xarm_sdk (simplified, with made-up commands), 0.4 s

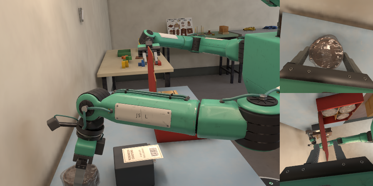R 561 -239 237, -2 91 -42, -100 -2 1, 40. L 809 375 73, 30 1 -95, 2 -100 0, 95. Base. Camera 645 960 492, -2 -95 -32, -100 4 -6
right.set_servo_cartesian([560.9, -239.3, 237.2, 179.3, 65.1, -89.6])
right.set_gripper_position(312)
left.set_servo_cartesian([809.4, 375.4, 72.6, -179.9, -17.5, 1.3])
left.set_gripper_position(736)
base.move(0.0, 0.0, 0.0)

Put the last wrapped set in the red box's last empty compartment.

right.set_servo_cartesian([560.0, -239.8, 237.6, 179.4, 65.1, -89.5])
left.set_servo_cartesian([750.7, 339.0, 146.3, -179.8, -17.5, 9.2])
left.set_gripper_position(675)
